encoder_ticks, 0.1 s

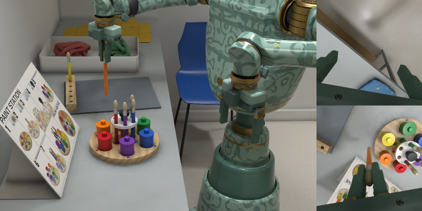R joints 72 42 -57 99 129 -140 81, 485 -241 279, 2 0 -100, -39 92 -1, 12. L joints 97 73 -93 113 125 -108 74, 410 370 272, 1 0 -100, 0 100 0, 110. Torso joints 397. Base. Camera 1136 1109 843, -49 -75 -45, -84 54 1
2866,2526,1402,3180,3513,454,2970,12,3157,2878,991,3330,3472,817,2893,110,397,0,0,2048

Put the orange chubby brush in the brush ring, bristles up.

2916,2437,1360,3141,3527,450,3031,0,3157,2879,991,3330,3473,816,2893,110,397,0,0,2048
